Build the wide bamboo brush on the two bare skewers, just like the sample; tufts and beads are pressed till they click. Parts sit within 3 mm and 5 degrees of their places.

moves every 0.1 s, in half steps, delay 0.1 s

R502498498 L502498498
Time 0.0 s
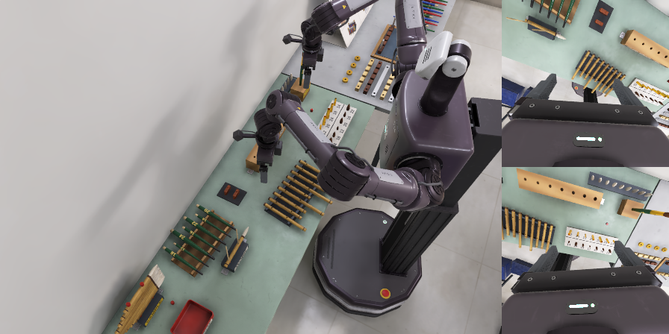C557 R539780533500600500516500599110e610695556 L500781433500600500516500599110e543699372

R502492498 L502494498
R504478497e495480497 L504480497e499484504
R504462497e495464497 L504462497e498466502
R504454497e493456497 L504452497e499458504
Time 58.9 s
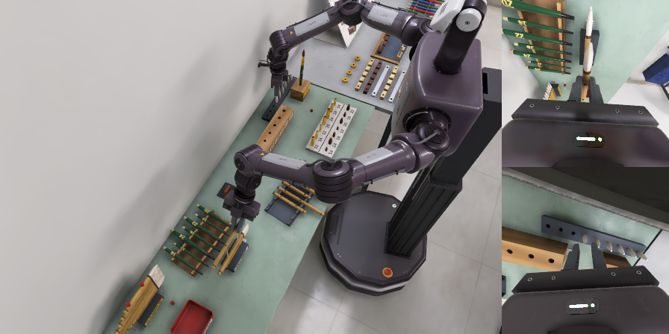C557 R513842571500600500510500600022e580738573 L474821395479590461589500454013e542723383

L502514500
R502500500500502500500 L502534500498500500500
R502510500 L504558499e487542519
R504524499 L502574502498500502500
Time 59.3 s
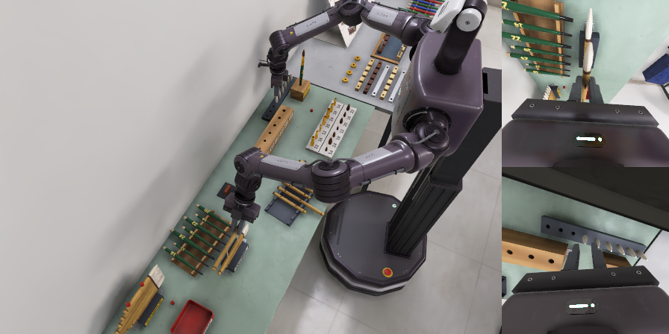C557 R513842570500600500511500599022e580738573 L474826394479590461589500454013e541725384

R504542501 L504576501498500502500
R502550502 L502564502e491550524
R504544499 L502542502498500500500e497542515
R504530499 L504522501e500530508
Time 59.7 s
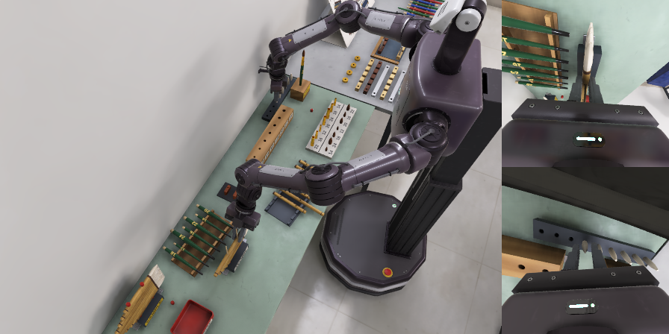C557 R513853571501600500511500599022e578745569 L474843394479589459589500454013e539737388

R504514499 L504506501e499514506
Le498506509
hold
R504498501500500502478 L502498500500500500510
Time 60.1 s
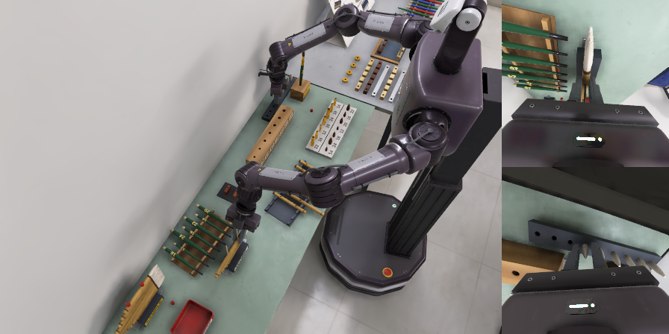C557 R513855570500600500511500599022e577746568 L474843395479589459589500454013e540739388

hold
R504498499500500500500
L504498501
hold
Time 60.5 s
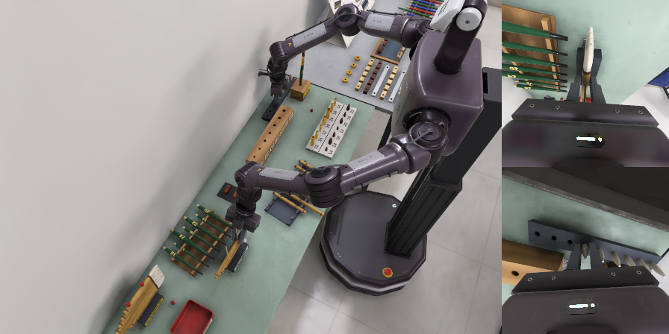C557 R513855570500600500511500599011e578746569 L474844395479589459589500454022e540739388

hold
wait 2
R504486501 L502480500
R504468501 L502458500
R504444499 L504426501
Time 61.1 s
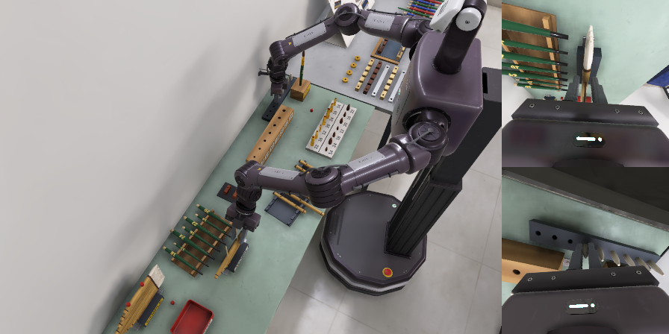C557 R513852571500600500511500599010e578744570 L474840395479589459589500454023e540737387

R506426499 L504400501
R504418489498498498500e502454510 L502384502
R503418475494498499500e501454506 L507384503500498500500e505446495
R502426457491496498500 L518402517500486500500e497444515
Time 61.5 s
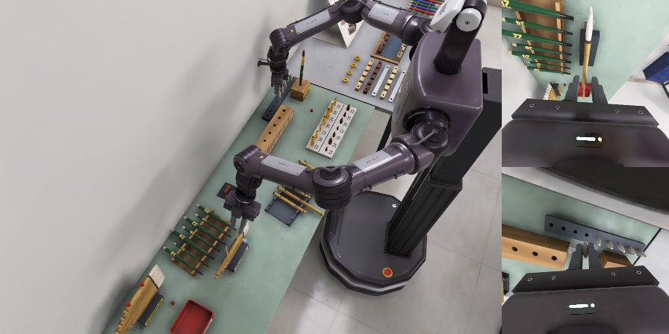C557 R513838569500600499510501600010e580736574 L475819395478589459589500454023e542729382

R503432442487494496500 L529426535500474500500e487446539
R503438432485492497500 L546460556500460498500e477448570
R502440428483492497500 L559482572500448498500e474450593
R502444430479492498500 L567494580500440500500e477458600
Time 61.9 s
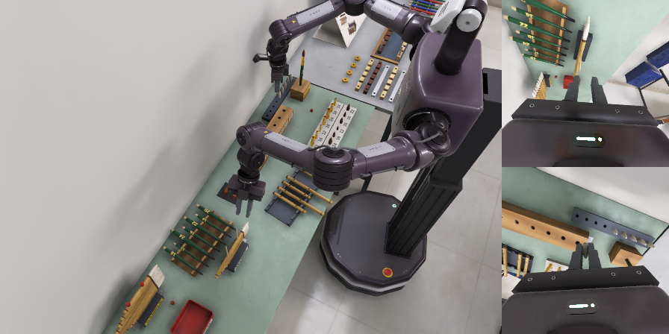C557 R513823555502599490505510599010e581728575 L482806404489589456597500476023e541716388

R505444432475490499500 L569500582500438500500e482472595
R506446436471486498500 L569512582502440500500e484492585
R504448436467484498500 L570530584502440500500e485512576
R502450436465486499500 L567550582502440500500e486522574
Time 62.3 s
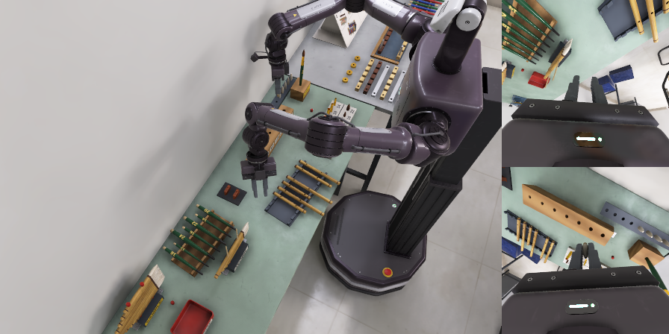C557 R513809539505594467495533594010e581725575 L499809424512589456596500527023e537709410

R502452438465486499500e494490489 L565564583502440500500e487534566
R504454440465486501500e494490491 L565572583502442500500e486554552
R504456446470488502500 L563574581500444502500
R504466460476492503500 L555578571500450502500
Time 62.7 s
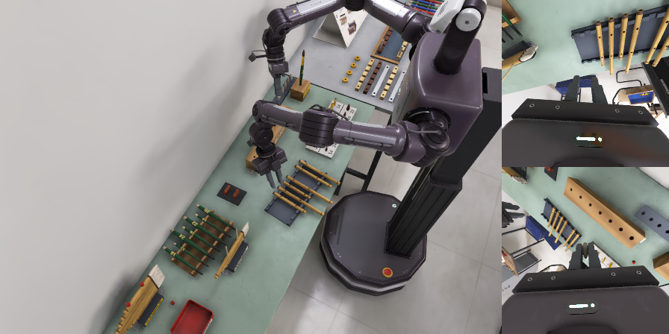C557 R512800527509585448486553584010e581723574 L512822441528589465579500562023e535715419

R503478475484494501500 L546580556502458502500
R504490487 L529580535502472502500
L515576515502488500500
L507560505502496500500
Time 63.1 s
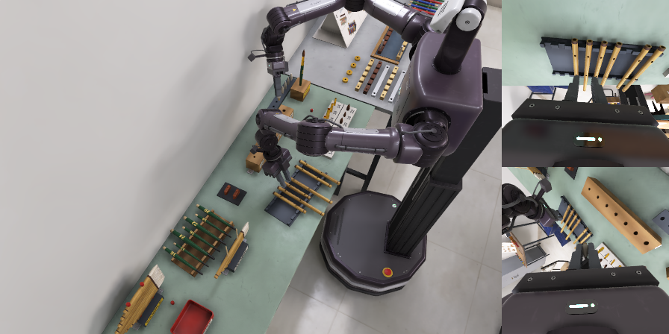C557 R512796523510579440483561577010e581724574 L520842452536590474559500581023e534734424

L502538500
R504498499 L502516498
hold
hold
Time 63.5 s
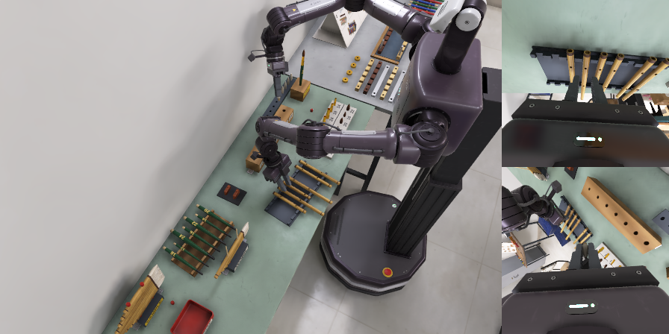C557 R512796523510579440483561578010e581724574 L520848452536590474559500581023e534738426

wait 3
R504500497 L502498498
R503500495 L501498496
hold
hold
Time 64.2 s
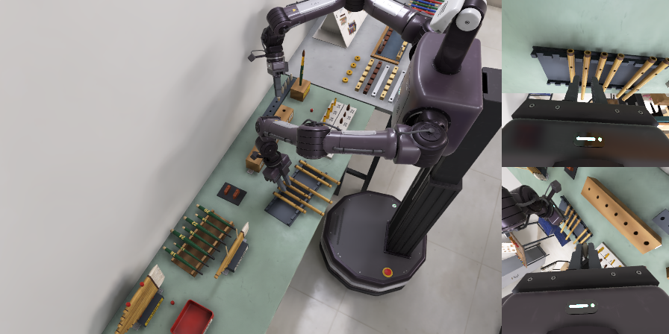C557 R512797523510579440483561578010e581724574 L520848452536590474559500581023e534738425

hold
L504508499
L504520499
L504532499
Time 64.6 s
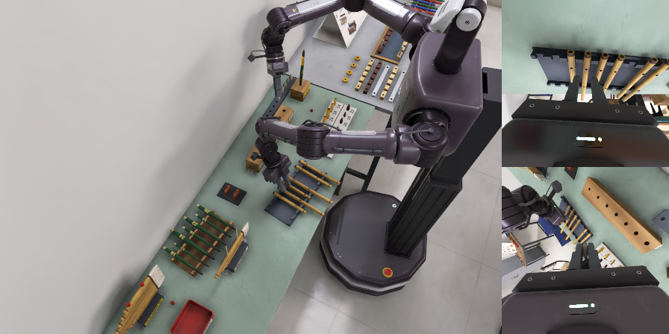C557 R512797523510579440483561578010e581724574 L520850452536590474559500581023e535739426

L504540499
L504536497
L504524497
L504510497
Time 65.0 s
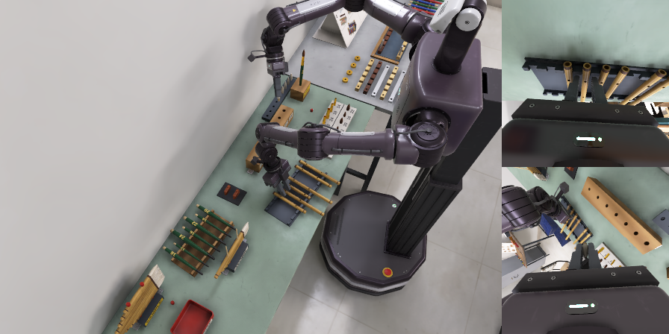C557 R512797523510579440483561578010e581724574 L520857452536590474559500581023e536744429

hold
hold
L502498498500500502478
Le500498512
L502498500500500500500
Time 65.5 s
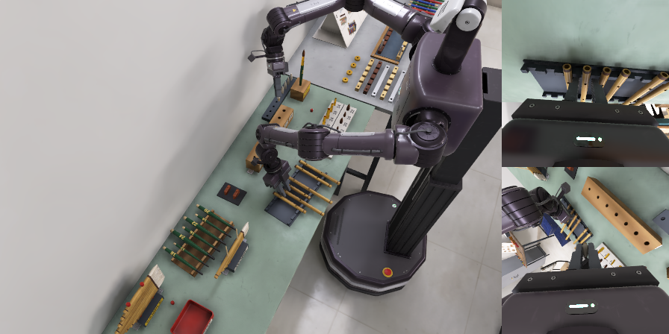C557 R512797523510579440483561578010e581723574 L520858451535590474559500581023e536745429

hold
hold
hold
hold
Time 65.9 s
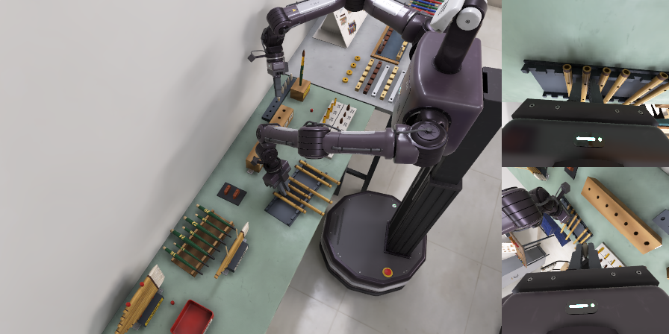C557 R512797523510579440483561578010e581723574 L520858452535590474559500581013e536745430

hold
L504482497
L504462497
L504436501503504504500
R505498495498500500500 L506418509505512507500
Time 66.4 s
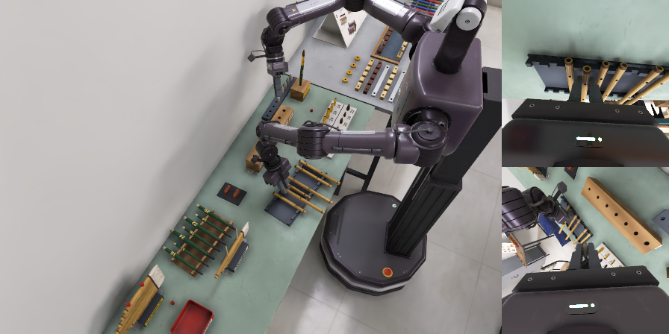C557 R512797523510579440483561578010e581723574 L520850452534591475560500580013e534738425

R511496482494500499500 L508416519511524512500
R517498464487500498500 L510422529516534517500e500426467
R526498436475500497500 L510428539520540520500
R535496411466500494500 L511432545524546520500
